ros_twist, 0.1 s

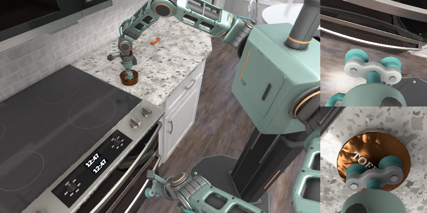R 553 -459 954, 0 -1 -100, 30 -95 1, 0. L 526 164 887, 45 -44 -78, -70 -71 0, 40. Camera 564 487 1628, -14 -70 -70, -98 19 0

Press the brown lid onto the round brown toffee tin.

right_twist: {linear: {x: 0.002, y: 0.002, z: 0.061}, angular: {x: 0.03, y: 0.04, z: 0.00}}
right_gripper: {position: 0.040}
left_twist: {linear: {x: -0.001, y: 0.003, z: 0.000}, angular: {x: 0.00, y: 0.00, z: 0.00}}
left_gripper: {position: 0.040}
